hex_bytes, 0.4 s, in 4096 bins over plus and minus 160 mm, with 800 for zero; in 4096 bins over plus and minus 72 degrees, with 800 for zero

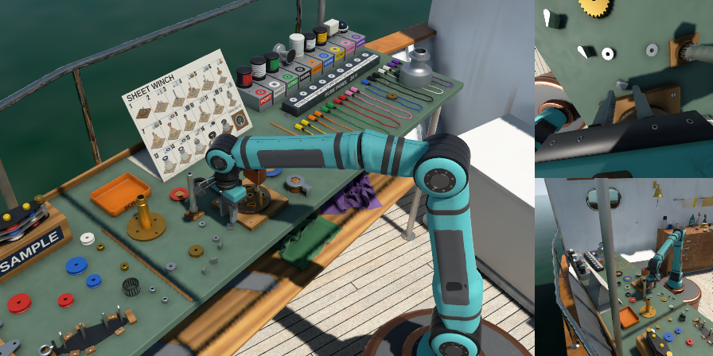R -115 1120 1176, 0 100 0, -72 0 70, 31. Base. Camera 1168, 0 64 77, 100 0 0

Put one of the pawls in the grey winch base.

8227E68247FF800ABBB85800800800
